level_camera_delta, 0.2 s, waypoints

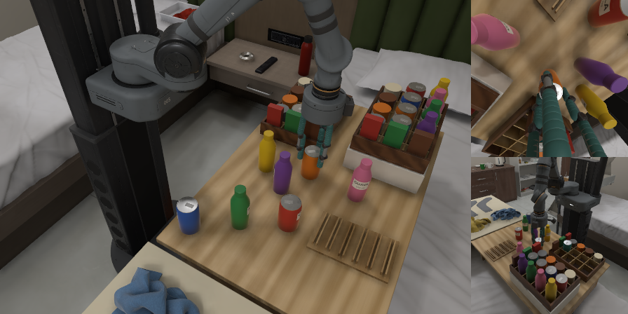R 212 687 739, 0 100 -1, -57 -1 -82, 51. Base. Camera 1562, 0 69 73, 100 0 0

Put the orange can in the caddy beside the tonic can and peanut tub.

R500471501500499500491 B500500500
